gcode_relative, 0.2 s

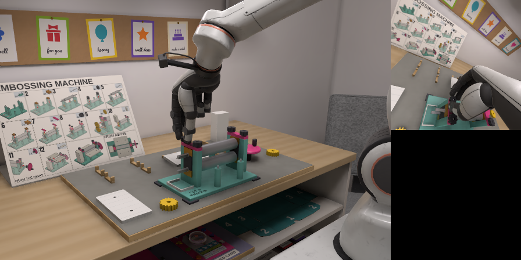R 539 96 158, 3 -1 -100, 94 -34 3, 14, tips 22 49 176, 34 85 178, 9 84 178, -14 57 90, -30 56 81. Base. Camera -160 634 415, 75 -61 -27, -63 -78 2

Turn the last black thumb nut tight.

G91 G1 X0.0 Y0.0 Z0.0 A0.0 B0.0 C0.0 S0.0
M100 (index) -0.2 -1.2 -0.5
M100 (ring) 0.1 0.0 -3.4
M100 (little) 0.5 1.0 -3.4
